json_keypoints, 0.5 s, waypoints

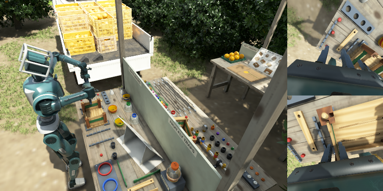R 365 116 115, -1 0 -100, 0 -100 0, 22. L 387 328 215, 0 0 -100, 37 -93 0, 40. Base. Camera 268 -1409 1297, 33 72 -61, 91 -41 0
{"right": {"points": [366.5, 115.7, 234.9, 365.5, 136.7, 114.9, 365.5, 94.8, 114.9]}, "left": {"points": [386.1, 327.4, 334.7, 397.8, 300.1, 214.7, 375.6, 355.4, 214.8]}, "base": [0.0, 0.0, 0.000]}

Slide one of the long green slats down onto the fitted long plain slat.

{"right": {"points": [366.4, 114.7, 265.9, 365.6, 135.9, 145.9, 365.6, 94.0, 145.9]}, "left": {"points": [386.0, 327.4, 334.7, 397.7, 300.1, 214.7, 375.6, 355.5, 214.7]}, "base": [0.0, 0.1, 0.000]}
